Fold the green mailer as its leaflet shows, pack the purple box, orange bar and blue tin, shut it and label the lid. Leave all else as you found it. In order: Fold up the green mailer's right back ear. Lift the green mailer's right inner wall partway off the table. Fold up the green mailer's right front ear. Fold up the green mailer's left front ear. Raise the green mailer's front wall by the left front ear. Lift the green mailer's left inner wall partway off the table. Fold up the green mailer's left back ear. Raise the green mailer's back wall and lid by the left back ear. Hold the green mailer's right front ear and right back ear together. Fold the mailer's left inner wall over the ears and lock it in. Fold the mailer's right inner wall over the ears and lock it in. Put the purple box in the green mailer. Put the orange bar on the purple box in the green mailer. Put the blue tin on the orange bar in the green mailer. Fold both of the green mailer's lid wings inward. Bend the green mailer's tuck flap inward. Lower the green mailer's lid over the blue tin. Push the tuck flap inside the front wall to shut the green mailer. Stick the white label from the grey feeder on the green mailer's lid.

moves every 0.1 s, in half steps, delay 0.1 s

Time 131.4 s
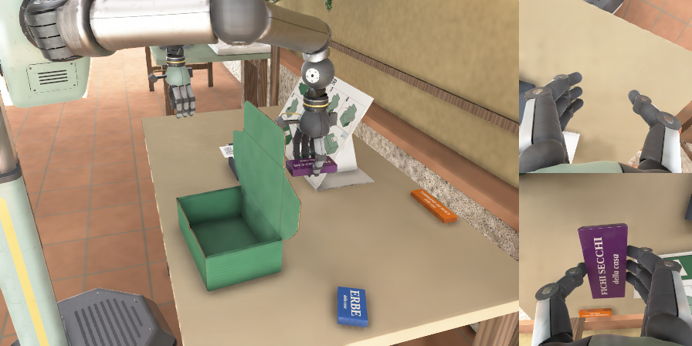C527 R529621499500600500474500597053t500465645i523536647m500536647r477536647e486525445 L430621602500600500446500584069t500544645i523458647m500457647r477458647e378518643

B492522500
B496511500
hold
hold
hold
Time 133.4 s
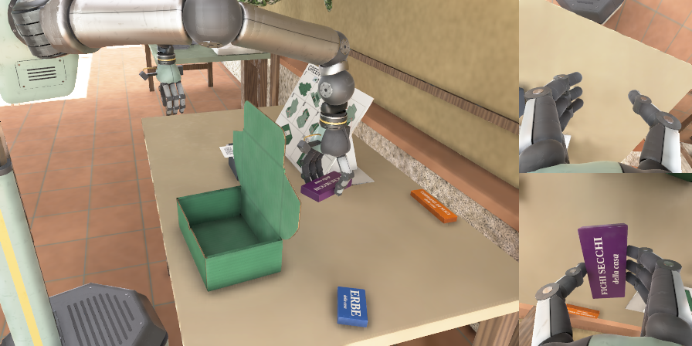C527 R542623472500600500432500573053t500465645i523536647m500536647r477536647e479526442 L425621605500600500446500584069t500544645i523458647m500457647r477458647e373518646

R525502421499464498500
R517504418500468500500
R509506410498472501500e499522487
R499508406497480499500e493526473
R486510400499486498500
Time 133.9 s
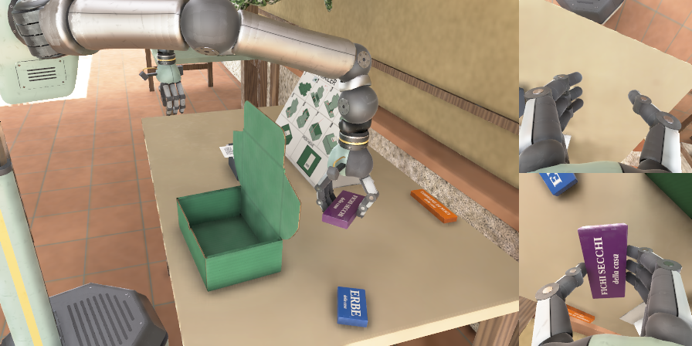C527 R547625446500600500413500549053t500465645i523536647m500536647r477536647e477530437 L425621605500600500446500584069t500544645i523458647m500457647r477458647e373519646

R478510401500488500500
R470512404500488500500
R469512405499488498500
R468512403498488501500e481522462
R466510404500488500500e481524469
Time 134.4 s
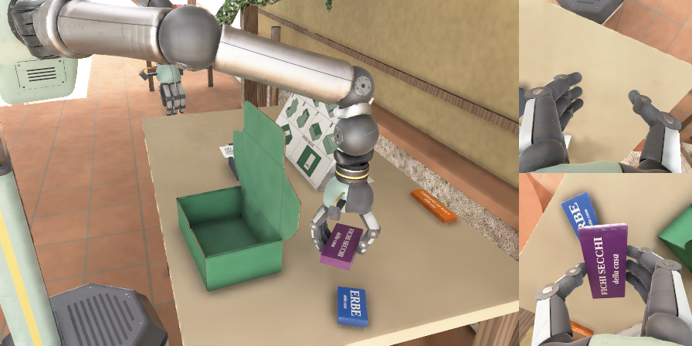C527 R541630419500600500407500538053t500465645i523536647m500536647r477536647e470533424 L425621605500600500446500584069t500544645i523458647m500457647r477458647e372519646

R460508406500488500500
R446500414500488500500
R430494431500486500500
R415478459500486500500
R406472486500488500500
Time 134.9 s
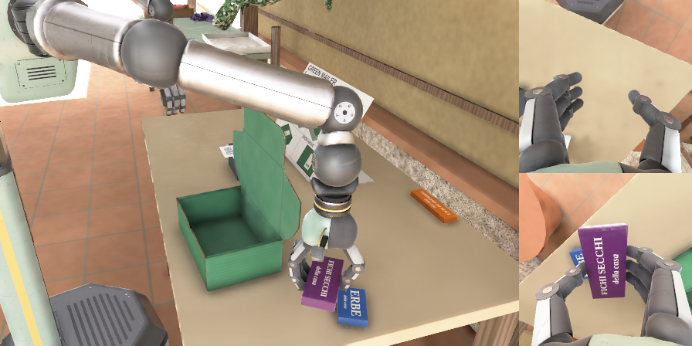C527 R525629398500600500403500526053t500465645i523536647m500536647r477536647e455535406 L425621605500600500446500584069t500544645i523458647m500457647r477458647e373518647

R422472503500492500500
R444478511500494500500
R457482515501496502500
R458482513501496502500e468496480 Le503500497
R444476516501494502500e455480475
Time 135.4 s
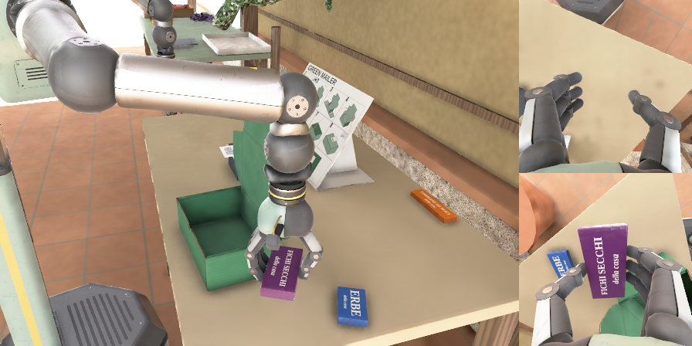C527 R511624400501600500402501521053t500465645i523536647m500536647r477536647e441539395 L425621605500600500446500584069t500544645i523458647m500457647r477458647e373518646

R418466522501492502500e437472467
R411462536500490500500e432466469
R415468551500490500500e442460478
R430480567501482502500e466454490
R446490582503472501500e489458500
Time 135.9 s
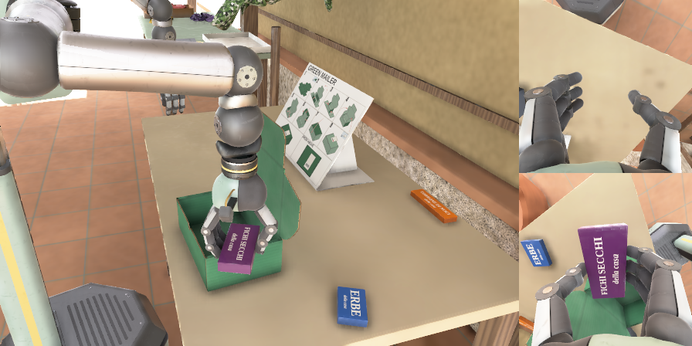C527 R489617411500600499400501509053t500465645i523536647m500536647r477536647e423528388 L425621605500600500446500584069t500544645i523458647m500457647r477458647e373518646

R463500592503466501500e511466506
R476510598500466500500e536472516
R482516602501468502500e554488522
R487516602503468501500e559504524
R489518603502468499500e565526528
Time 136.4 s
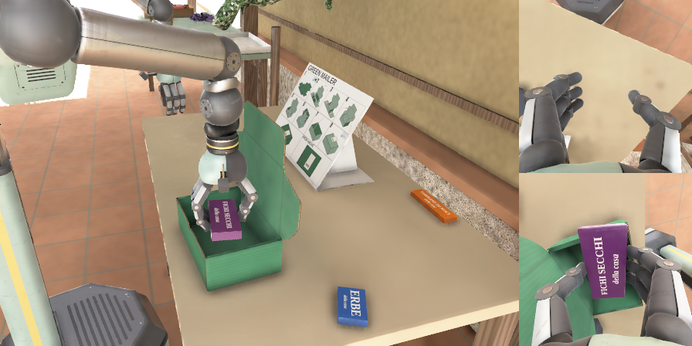C527 R483620438500600500403500478053t500465645i523536647m500536647r477536647e432523392 L425621605500600500446500584069t500544645i523458647m500457647r477458647e373518646

R489518603500468500500
R491512579500476500500
R495502536502490499500
R497498508502498499500
hold
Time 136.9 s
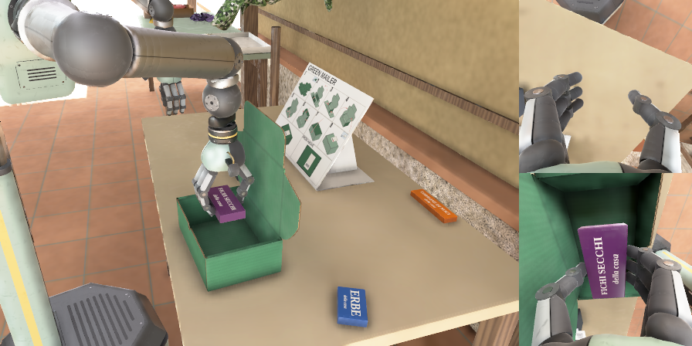C527 R482623454500600500408500462053t500465645i523536647m500536647r477536647e443530396 L425621605500600500446500584069t500544645i523458647m500457647r477458647e373518646

hold
hold
hold
R501498502
hold
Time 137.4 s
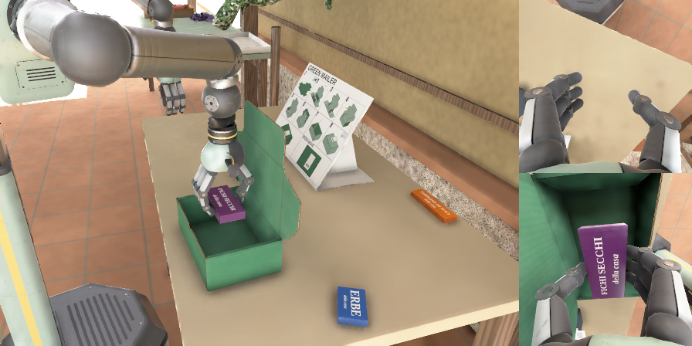C527 R482623454500600500408500462053t500465645i523536647m500536647r477536647e443530397 L425621605500600500446500584069t500544645i523458647m500457647r477458647e373518646

hold
hold
R498532501500498500500
R501566502
R500582500
R500580500
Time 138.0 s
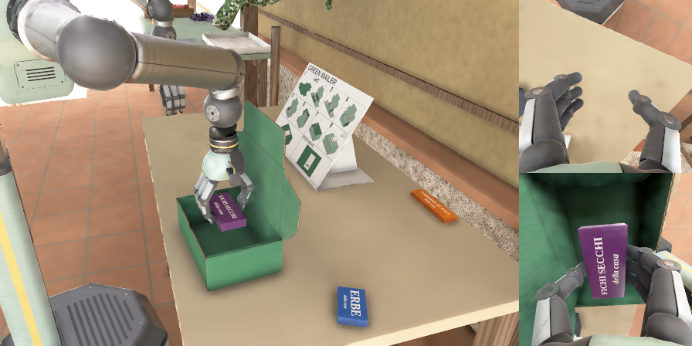C527 R482630454500600500408500461053t500465645i523536647m500536647r477536647e445532398 L425621605500600500446500584069t500544645i523458647m500457647r477458647e373518646

R497576499
R496570500
R496552500
R496532500
R496516500
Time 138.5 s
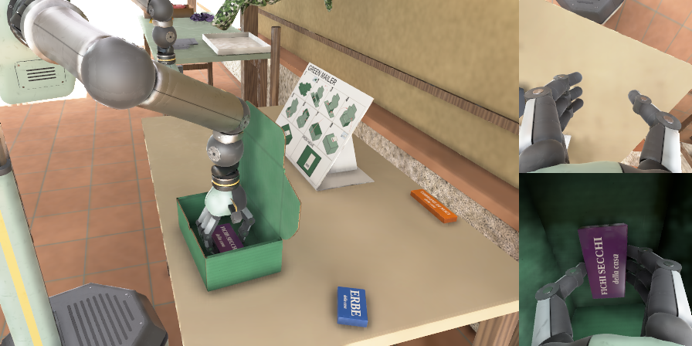C527 R483650454500600500408500461053t500465645i523536647m500536647r477536647e449539401 L425621605500600500446500584069t500544645i523458647m500457647r477458647e373518646

R497516499500500500500t500506499i500495500m500496500
Rt500502500i500499500m500499500r500499500
Rt500500501i500501500m500501500r500501500
Rt500499500
R496516500t500498500i500501500m500501500r500501500
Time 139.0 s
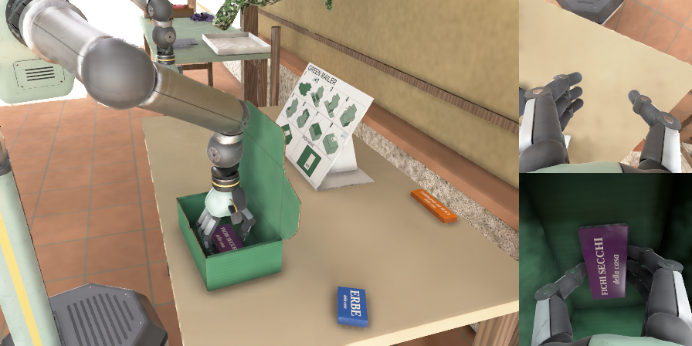C527 R483650454500600500408500461054t500465644i523537646m500537646r477537646e450540401 L425621605500600500446500584069t500544645i523458647m500457647r477458647e373518646

Ri500501501m500501501r500501501
Rt500495501i500504501m500504501r500504501
Rt500489501i500508501m500508501r500508501
Rt500484501i500512501m500512501r500512501
Rt500483501i500513501m500513501r500513501
Rt500484500i500513500m500514500r500513500
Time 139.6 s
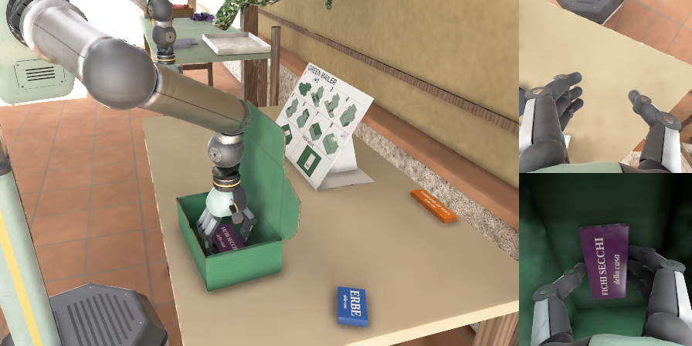C527 R483650454500600500408500461061t500461644i523539646m500540646r477540646e450540402 L425621605500600500446500584069t500544645i523458647m500457647r477458647e373518646

Ri500513500m500513500r500512500
Rr500511500
Rt500498500i500504500m500503500r500503500
Rt500505500i500498500m500498500r500498500
Rt500510500i500495500m500495500r500495500
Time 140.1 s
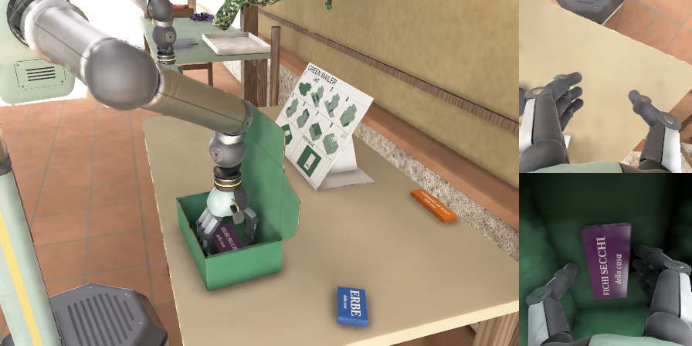C527 R484650455499600500408499461085t500447645i523549646m500549646r477549646e450540402 L425621605500600500446500584069t500544645i523458647m500457647r477458647e373518646

Rt500514500i500493500m500493500r500493500
R492510497i500494501m500494501r500494501
R495492498
R496466500t500510501i500495501m500495501r500495501
R498428501t500497500i500502500m500501500r500502500
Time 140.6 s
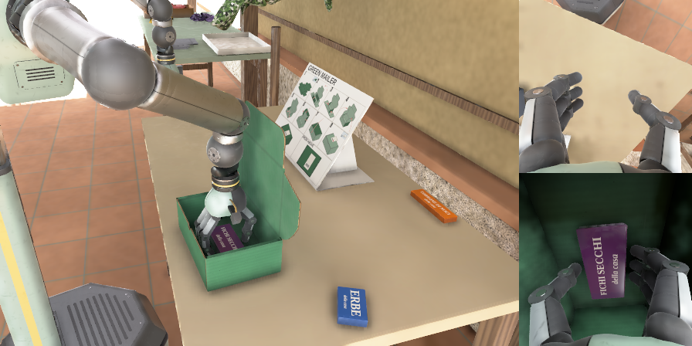C527 R483649454500600500408500461068t500457644i523542647m500543647r477542647e449539401 L425621605500600500446500584069t500544645i523458647m500457647r477458647e373518646

R498398501t500495500m500503500
R495402498
R496446500
hold
R500502500
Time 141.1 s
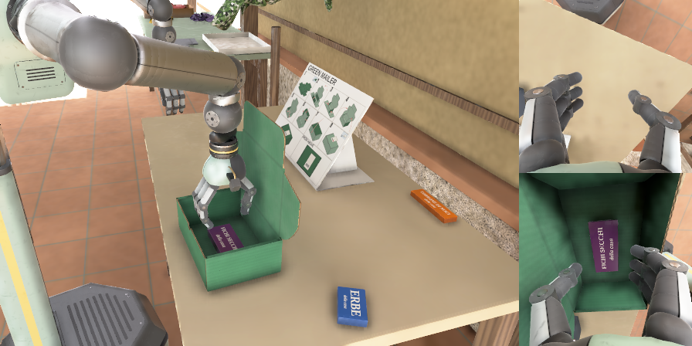C527 R482630454501600500408501461073t500454645i523545646m500545647r477545646e445532398 L425621605500600500446500584069t500544645i523458647m500457647r477458647e373518646

hold
hold
hold
R492474480
R490450459
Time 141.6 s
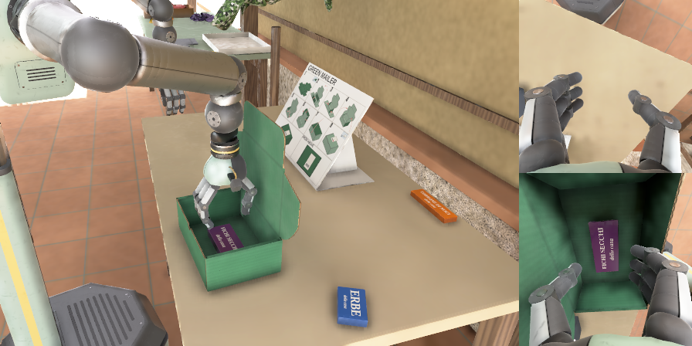C527 R482630454500600500408500461073t500454645i523545646m500545647r477545646e443530397 L425621605500600500446500584069t500544645i523458647m500457647r477458647e373518646

R490442452
R490444448
R493456429
R499470410
R516484401
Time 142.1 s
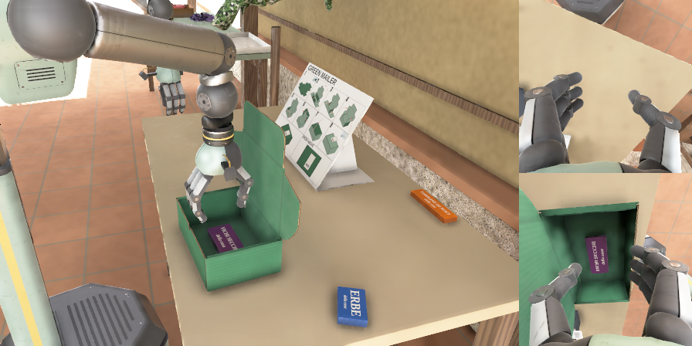C527 R481617437500600500408500461073t500454645i523545646m500545647r477545646e428517391 L425621605500600500446500584069t500544645i523458647m500457647r477458647e373518646

R538492405e483490496
R557502417e512510502
R571510424e531522507
R577516435
R581514440
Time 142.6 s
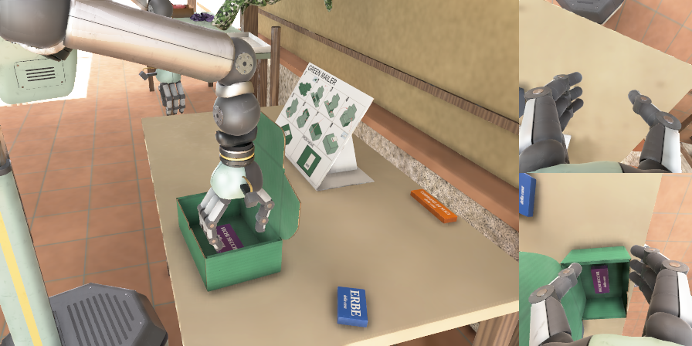C527 R495617413499600500408500461073t500454645i523545646m500545647r477545646e432519392 L425621605500600500446500584069t500544645i523458647m500457647r477458647e373518646

R583514439
R577514446
R551510467
R525504486
R513500495
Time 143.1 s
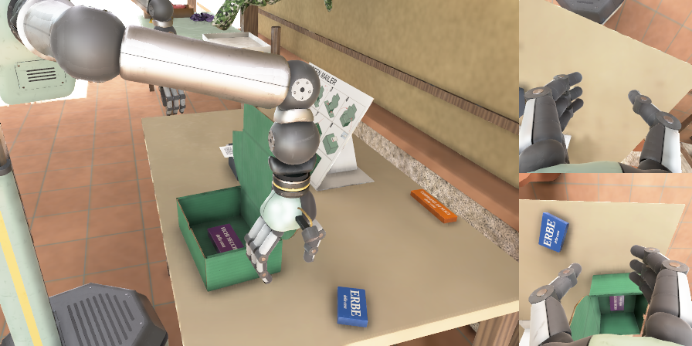C527 R514621400499600501408500461073t500454645i523545646m500545647r477545646e444530397 L425621605500600500446500584069t500544645i523458647m500457647r477458647e373518646

R511498496
R511500496
R513502495
R515502494
R513500495
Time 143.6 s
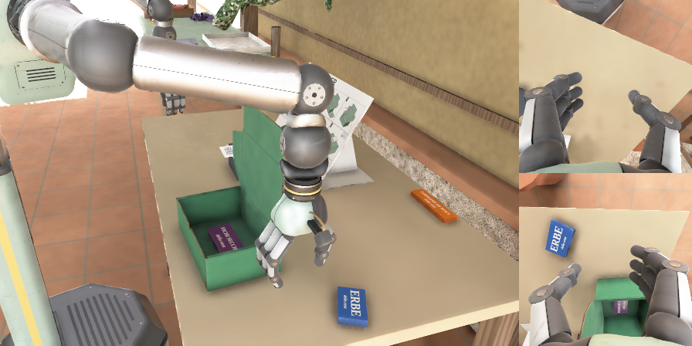C527 R518622398500600500408500461073t500454645i523545646m500545647r477545646e448534400 L425621605500600500446500584069t500544645i523458647m500457647r477458647e373518646

R511498496
R509502496
R509504496
R511502496e519512514
R516498498e524508518
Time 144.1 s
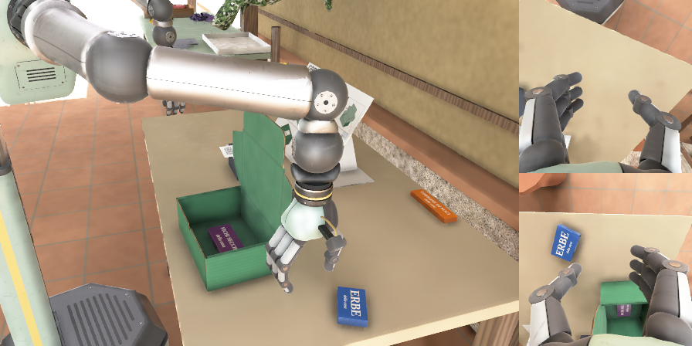C527 R522623397500600500408500461073t500454645i523545646m500545647r477545646e452538403 L425621605500600500446500584069t500544645i523458647m500457647r477458647e373518646

R527496509e535506529
R535496516e542500539
R540496519e545496549
R538498519497500499500e548498550
R537496539e544496551
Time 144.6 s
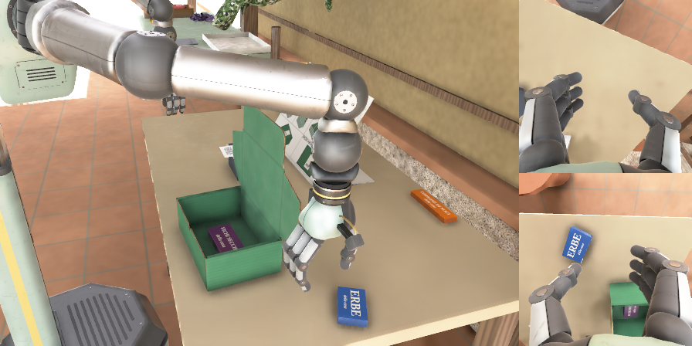C527 R531623399500600501408500461073t500454645i523545646m500545647r477545646e462538413 L425621605500600500446500584069t500544645i523458647m500457647r477458647e373518646

R539490571e539492554
R537484593e532486543
R525480600e523480532 Le504500499
R513474603e520476529
R505476604e519472527
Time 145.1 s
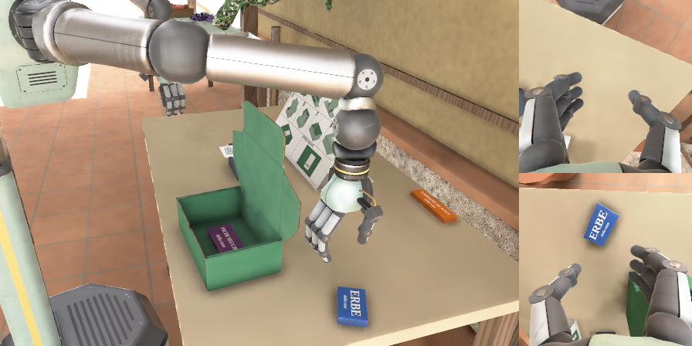C527 R540621418500600500408500461073t500454645i523545646m500545647r477545646e469535421 L425622605500600500446500584069t500544645i523458647m500457647r477458647e372519646

R500480601e516472524
R499478606e516472530
R492480604e517482532
R484482605e514482529
R477486604e514484529
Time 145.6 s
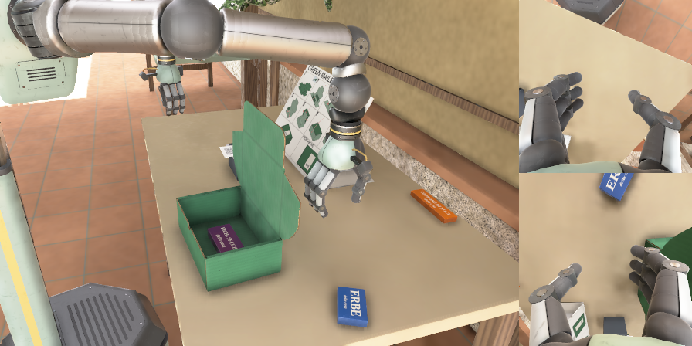C527 R541615450500600500408500461073t500454645i523545646m500545647r477545646e473526429 L425621605500600500446500584069t500544645i523458647m500457647r477458647e373518646

R470490598e513492527
R463494601502500499500e511482528
R458498599e513484532
R456496599e513490533
R455496598e516494541
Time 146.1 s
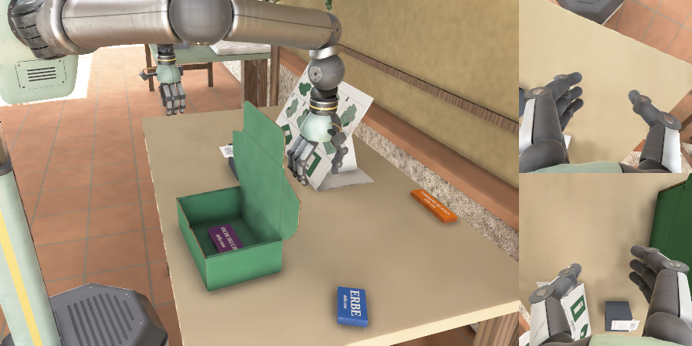C527 R533614475500600500408500461073t500454645i523545646m500545647r477545646e475523434 L425621605500600500446500584069t500544645i523458647m500457647r477458647e373518646

R457498597e517490547
R456498599e517486554
R451494593e514484552
R442490588e511488545
R432482577e507482538
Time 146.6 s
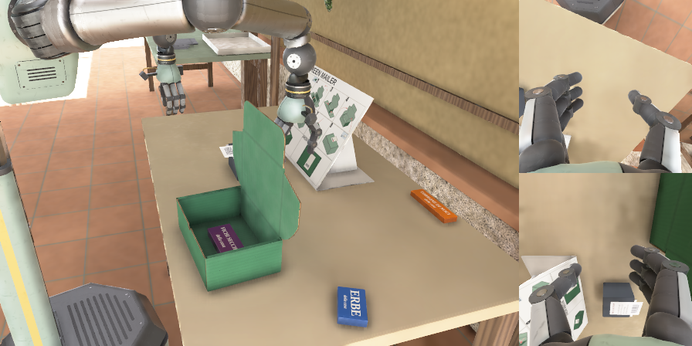C527 R521613501500600500408500461073t500454645i523545646m500545647r477545646e479520445 L425621605500600500446500584069t500544645i523458647m500457647r477458647e373518646

R422476568e503472533
R414472560e500474528
R410470555e500478528
R408472550e497470531
R405472542e496464532
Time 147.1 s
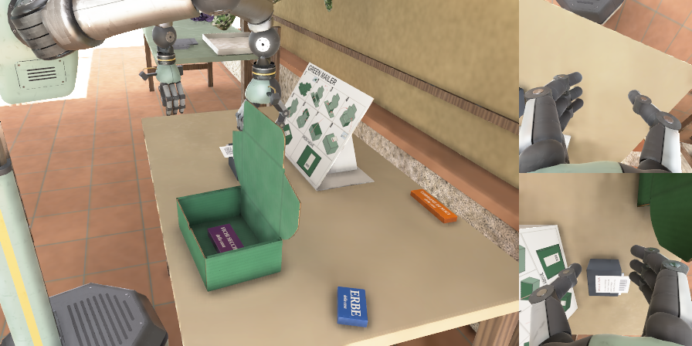C527 R498607521501600500408501461073t500454645i523545646m500545647r477545646e479511455 L425621605500600500446500584069t500544645i523458647m500457647r477458647e373518646

R403486515e496480510
R406504481e497500482
R434512468e498508473
R471506481
R494500496
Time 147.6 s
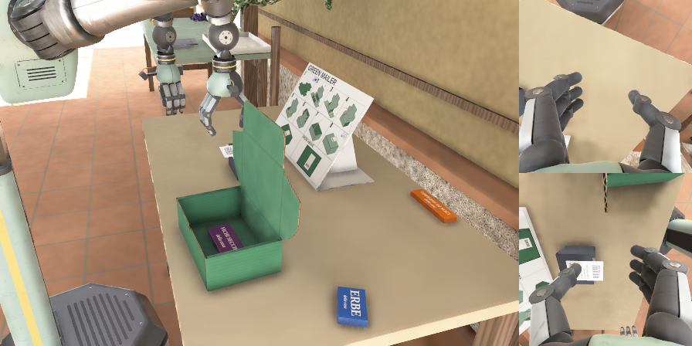C527 R477606521501600500408501461073t500454645i523545646m500545647r477545646e478509452 L425621605500600500446500584069t500544645i523458647m500457647r477458647e373518646

hold
hold
B502497504
B506489514
B512478528
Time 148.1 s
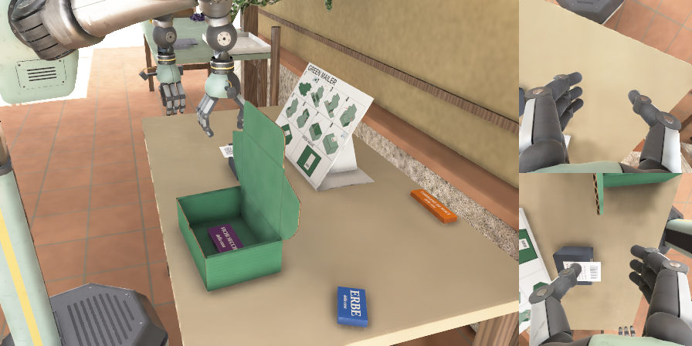C527 R477606522500600500408500460073t500454645i523545646m500545647r477545646e481509454 L425621606500600500446500584069t500544645i523458647m500457647r477458647e372518645

B519468541
R507504495 B524459553
B529452562
B532448568
B533446570
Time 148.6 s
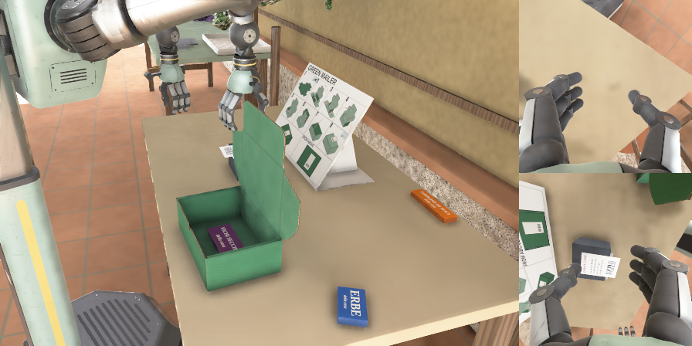C527 R493606533500600500416500446073t500454645i523545646m500545647r477545646e506509466 L428621607500600500433500574069t500544645i523458647m500457647r477458647e370518639

B532448569
B532449568
B529453562
B524460553
B519469542
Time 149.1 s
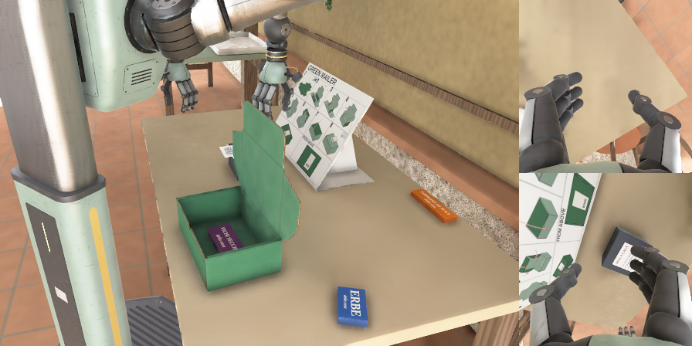C527 R515606559500600500434500425073t500454645i523545646m500545647r477545646e548509500 L432621612500600500415500553069t500544645i523458647m500457647r477458647e366518625

B512479528
B506489515
hold
hold
hold
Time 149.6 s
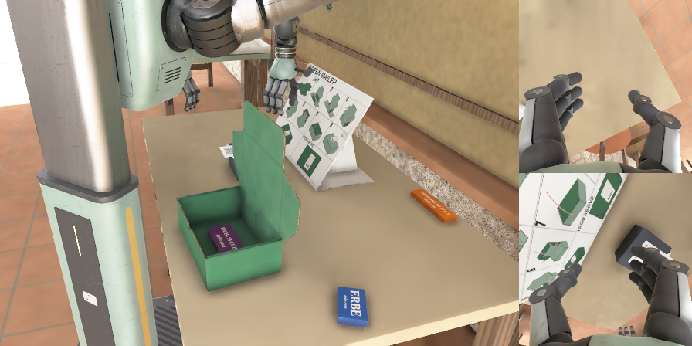C527 R519606566500600500440500420073t500454645i523545646m500545647r477545646e554509507 L432621613500600500411500546069t500544645i523458647m500457647r477458647e366518622

hold
hold
hold
hold
hold
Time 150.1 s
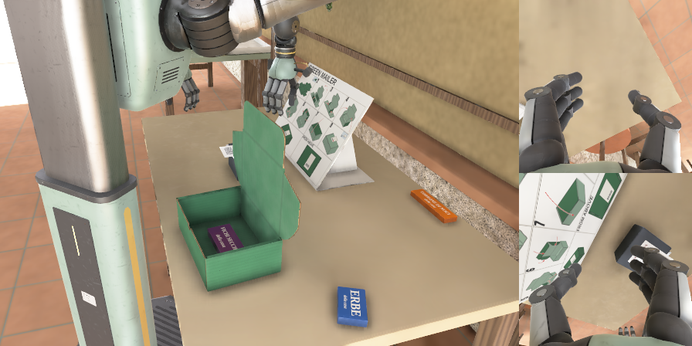C527 R519606566500600500440500420073t500454645i523545646m500545647r477545646e554509507 L432621613500600500411500546069t500544645i523458647m500457647r477458647e366518622

hold
R499502492t500501500i500499500r500499500
R509518462500506500500t500504500i500496500m500496500r500496500
R518536426500512500500t500506500i500495500m500495500r500495500
R522542409500514500500t500505500i500495500m500495500r500495500
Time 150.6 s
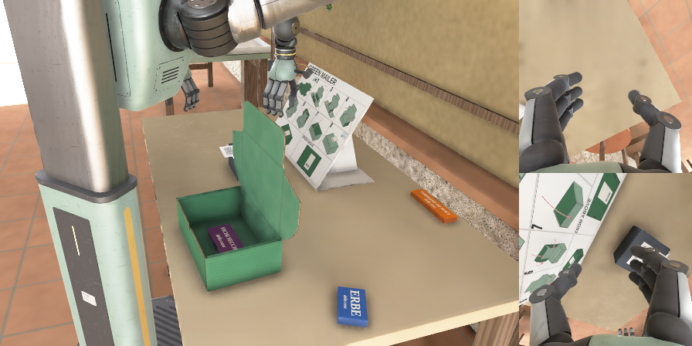C527 R520609561500600500437500422070t500455645i523543646m500543647r477543646e557513500 L431622613500600500411500546069t500544645i523458647m500457647r477458647e366518622

R525544406500516500500t500502500i500499500m500499500r500499500
R527542412500516500500t500506500i500497500m500497500r500497500
R532542412500516500500t500501500i500499500m500499500r500499500
R539536415500514500500t500504500i500497500m500497500r500497500
R546532415500512500500t500499500i500500501m500499500r500499500
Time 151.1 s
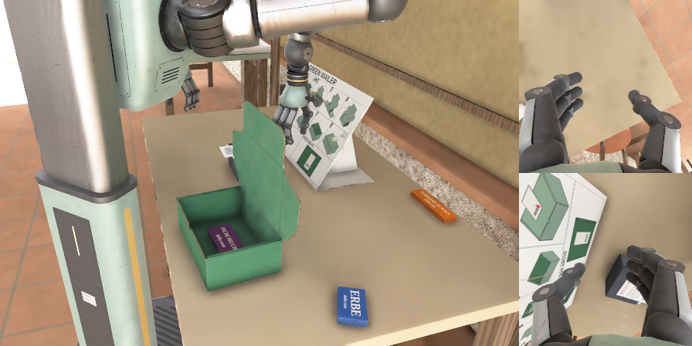C527 R527620539500600501428500431061t500461645i523539646m500540647r477539646e561523480 L432621613500600500411500546069t500544645i523458647m500457647r477458647e366518622

R552528419500512500500i500501500r500500501
R558524423500512500500i500501500r500501500
R563522425497510499500
R564518429497510499500
R569516430499510498500e463518424 Le502500499
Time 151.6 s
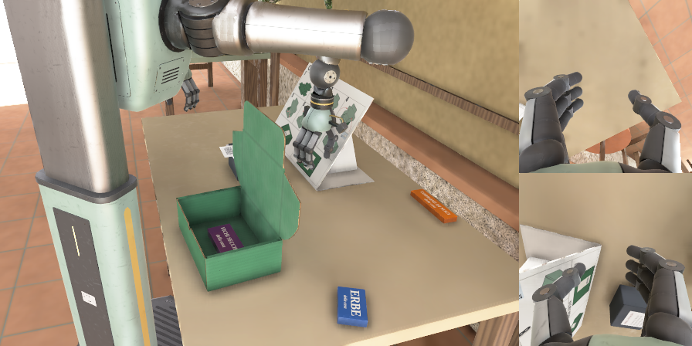C527 R544628515499600500420500440061t500460645i523539647m500539647r477539647e553539444 L432621613500600500411500546069t500544645i523458647m500457647r477458647e366518622

R571516431499510498500e469496437
R583516433499512498500
R586512446501512497500
R590510462499514498500
R594508476500514500500
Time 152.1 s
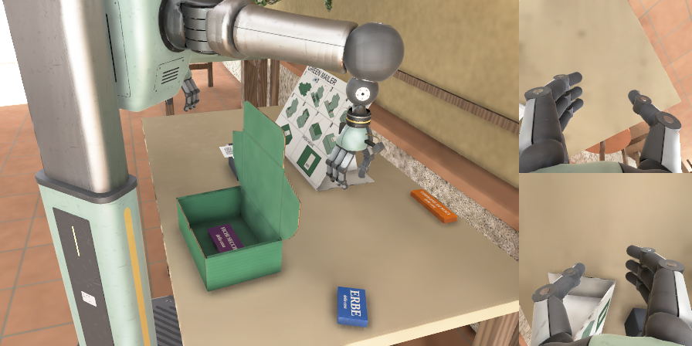C527 R566633499500600500414500449061t500460645i523539647m500539647r477539647e547538433 L432621613500600500411500546069t500544645i523458647m500457647r477458647e366518622

R597506489500514500500
R597502500499514498500
R598500508499514498500
R599500510499514498500
R598498513499514498500
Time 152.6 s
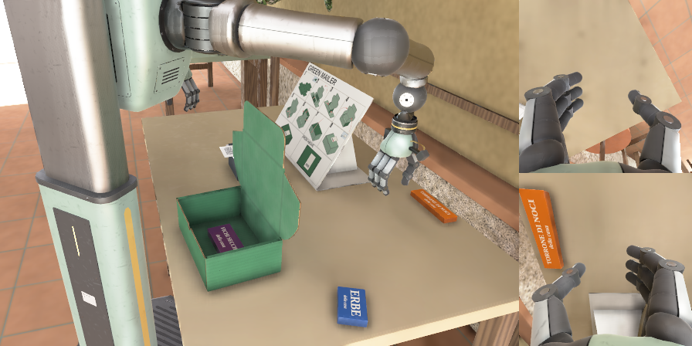C527 R591634497499600500408499460061t500460645i523539647m500539647r477539647e552537442 L432621613500600500411500546069t500544645i523458647m500457647r477458647e366518622

R598498513499514496500
R600498512500514496500
R591496511501514497500e525500595
R554496506
R520494503
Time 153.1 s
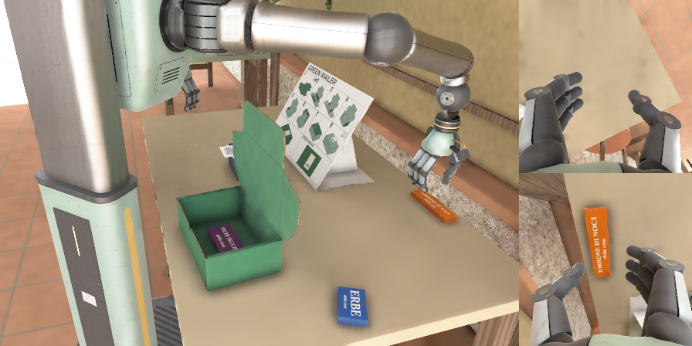C527 R618635501499600501404499472061t500460645i523539647m500539647r477539647e560538464 L432621613500600500411500546069t500544645i523458647m500457647r477458647e366518622

hold
hold
hold
hold
R493532499499498498500
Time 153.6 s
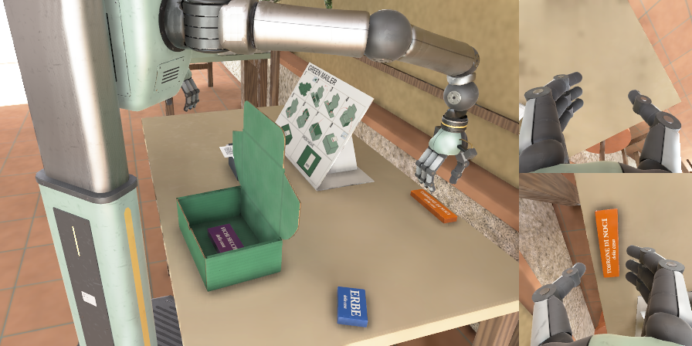C527 R621635501500600501404500473061t500460645i523539647m500539647r477539647e560537467 L432621613500600500411500546069t500544645i523458647m500457647r477458647e366517622

R490564496499496498500
R491568495500496500500
R497556497t500502500i500498500m500498500r500498500
R498542501t500504500i500495500m500495500r500495500
R496528500t500501500i500499500m500499500r500499500
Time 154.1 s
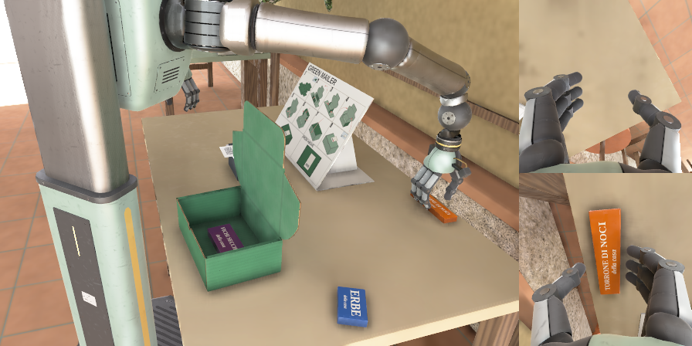C527 R620649501500600500404500471060t500460645i523539647m500538647r477539647e561542470 L432621613500600500411500546069t500544645i523458647m500457647r477458647e366517622

R496514500t500505500i500498500m500498500r500498500
Rt500508499i500496500m500496500r500496500
Rt500510499i500496500m500496500r500496500
hold
hold
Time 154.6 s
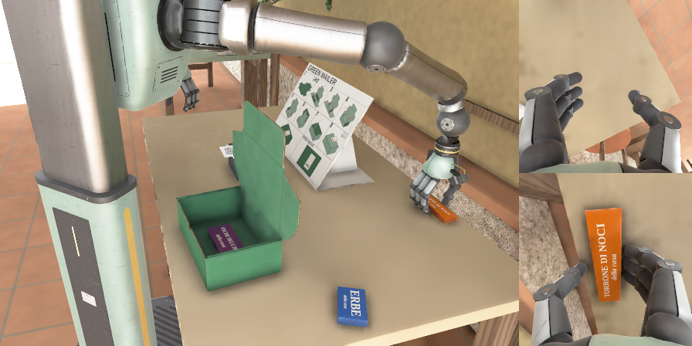C527 R619651501499600500404499471055t500462645i523536646m500535646r477536646e561544472 L431621613500600500411500546069t500544645i523458647m500457647r477458647e366518622

Rt500510499i500496500r500496500
hold
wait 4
R497506499
R497500499
Rt500508499i500495500m500494500r500495500
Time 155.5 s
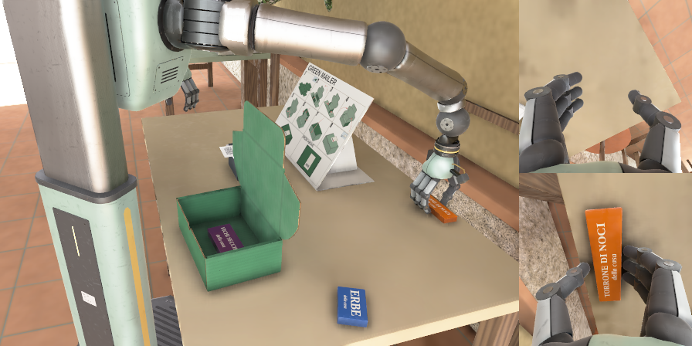C527 R619651501499600500404499471046t500470644i523534646m500534646r477534646e561544472 L432621613500600500411500546069t500544645i523458647m500457647r477458647e366518622

Rt500506499i500494500m500494500r500494500
Rt500505499i500494500m500493500r500494500
Rt500505500i500494500m500494500r500494500
Ri500495500m500494500r500495500
Rt500505499i500495499
Rt500506498i500495499m500494499r500495499
R500500500i500495499
R500494500
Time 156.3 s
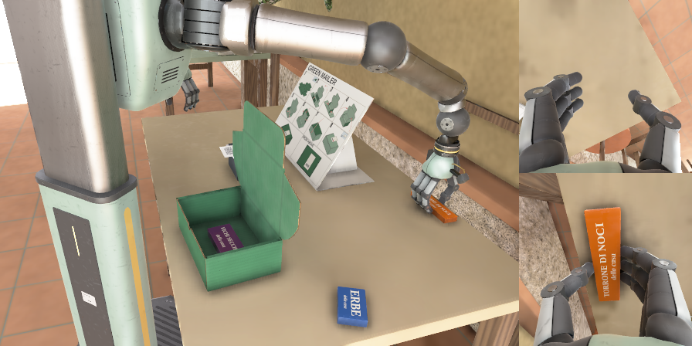C527 R619651501499600500404499471036t500475644i523528646m500528646r477528646e561544472 L432621613500600500411500546069t500544645i523458647m500457647r477458647e366517622

R497462499t500506499
R488430498r500496500
R454430493
R419452487500500500500
R399472484
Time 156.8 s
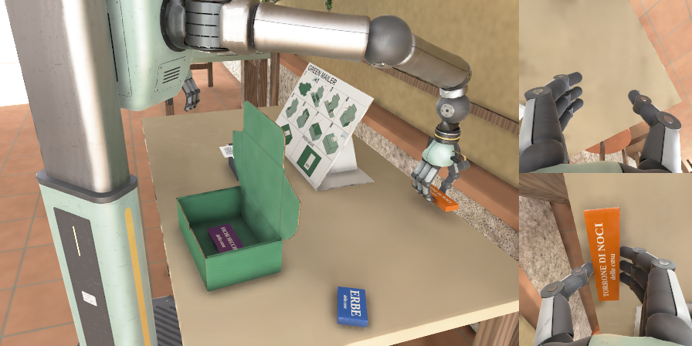C527 R616641500500600500404500471035t500474644i523528646m500527646r477527646e559539462 L432621613500600500411500546069t500544645i523458647m500457647r477458647e366517622

R393484485
R393490486
R393490486e468504442
R390488488t500508498r500496499
R390488490
